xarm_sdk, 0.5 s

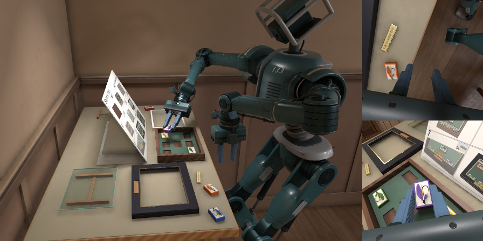R 493 -118 82, 53 64 -56, 77 -64 0, 29. L 362 199 89, -1 0 -100, -100 0 1, 36. Base. Camera 768 1091 648, -24 -89 -40, -97 25 2
right.set_servo_cartesian([493.0, -118.4, 81.8, 179.8, -56.3, 50.6])
right.set_gripper_position(221)
left.set_servo_cartesian([362.1, 198.9, 88.8, 179.5, 0.3, -89.9])
left.set_gripper_position(275)
base.move(0.0, 0.0, 0.0)

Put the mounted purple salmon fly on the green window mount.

right.set_servo_cartesian([493.0, -118.7, 81.8, 179.8, -56.3, 50.6])
right.set_gripper_position(147)
left.set_servo_cartesian([362.2, 198.6, 88.9, 179.6, 0.3, -89.9])
base.move(1.4, 43.1, -7.0)
